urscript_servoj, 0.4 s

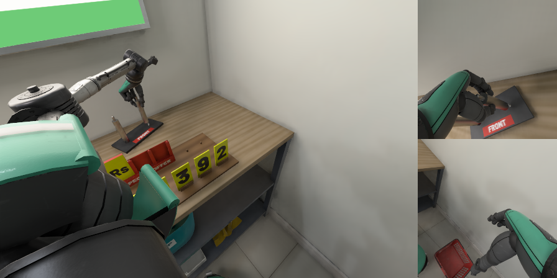R joints 87 114 -19 137 125 -91 28, 249 -291 387, 0 0 -100, 99 17 0, 96, tips 15 -12 123, 21 106 124, 4 106 125, -13 107 122, -28 104 102. L joints 117 93 -108 63 52 -85 80, 306 808 142, 0 -1 -100, 34 -94 1, 17, tips 15 -30 124, 24 -61 125, 5 -63 125, -10 -43 56, -22 -42 51. Torso joints 239. Base. Head 48 36. Camera 116 66 479, 46 60 -65, 74 -67 -10
servoj([1.5111, 1.9844, -0.3323, 2.3904, 2.1876, -1.5842, 0.4843]) # right
rq_move(0) # right
set_thumb([0.015, -0.012, 0.123]) # right
set_index([0.021, 0.106, 0.124]) # right
set_middle([0.004, 0.106, 0.125]) # right
set_ring([-0.013, 0.107, 0.122]) # right
set_little([-0.028, 0.104, 0.102]) # right
servoj([2.0498, 1.6316, -1.8815, 1.0962, 0.9080, -1.4839, 1.4017]) # left
rq_move(211) # left
set_thumb([0.015, -0.030, 0.124]) # left
set_index([0.024, -0.061, 0.125]) # left
set_middle([0.005, -0.063, 0.125]) # left
set_ring([-0.010, -0.043, 0.056]) # left
set_little([-0.022, -0.042, 0.051]) # left
set_torso([0.239])
set_base([0.000, 0.000, 0.0000])
set_head([0.8361, 0.6269])

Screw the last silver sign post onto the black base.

servoj([1.5123, 1.9852, -0.3344, 2.3903, 2.1878, -1.5841, 0.4828]) # right
servoj([2.0439, 1.6234, -1.8863, 1.0867, 0.9110, -1.4739, 1.4043]) # left
rq_move(249) # left
set_thumb([0.016, -0.049, 0.118]) # left
set_index([0.022, -0.052, 0.122]) # left
set_middle([0.005, -0.054, 0.121]) # left
set_little([-0.021, -0.041, 0.051]) # left
set_base([0.000, 0.000, -0.0006])
set_head([0.8343, 0.6251])
